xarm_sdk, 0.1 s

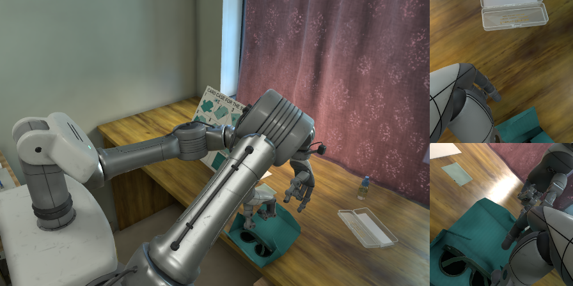R 574 -33 842, 2 -17 -99, 100 1 1, 21, tips 15 25 122, 17 77 123, 7 47 80, -11 44 71. L 702 -55 869, -71 -23 -66, -69 7 72, 46, tips 12 -8 133, 16 -94 134, 7 -47 80, -11 -43 71. Base. Camera 12 -553 1565, 51 69 -51, 81 -59 2
right.set_servo_cartesian([574.4, -33.3, 842.0, 179.2, 9.5, 90.7])
right.set_gripper_position(171)
right.move_thumb(15.5, 25.1, 122.4)
right.move_index(17.2, 76.8, 123.4)
right.move_middle(7.0, 47.4, 79.7)
right.move_ring(-10.7, 43.8, 71.1)
left.set_servo_cartesian([701.9, -54.8, 868.8, 132.7, -12.2, -82.8])
left.set_gripper_position(379)
left.move_thumb(11.7, -8.0, 133.4)
left.move_index(16.0, -93.9, 134.5)
left.move_middle(6.6, -46.9, 80.2)
left.move_ring(-10.7, -43.5, 71.4)
base.move(0.0, 0.0, 0.0)

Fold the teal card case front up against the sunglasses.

right.set_servo_cartesian([567.1, -37.1, 849.7, 173.9, 7.5, 87.8])
right.set_gripper_position(199)
right.move_thumb(14.9, 21.4, 122.4)
right.move_index(16.6, 79.5, 123.4)
right.move_middle(7.0, 47.0, 79.0)
right.move_ring(-10.7, 43.9, 70.4)
left.set_servo_cartesian([702.0, -54.7, 868.6, 132.7, -12.3, -82.8])
left.set_gripper_position(378)
left.move_thumb(11.3, -8.6, 133.2)
left.move_index(16.1, -93.0, 133.9)
left.move_middle(6.6, -46.9, 80.3)
left.move_ring(-10.9, -43.5, 71.6)
